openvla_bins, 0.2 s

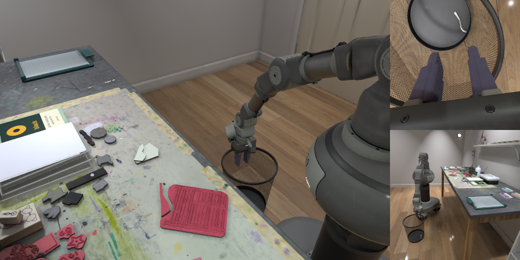R 207 137 1318, 1 81 58, -91 25 -33, 34. Camera 1215, -1 -81 -58

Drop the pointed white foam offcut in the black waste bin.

128 125 125 128 128 128 92
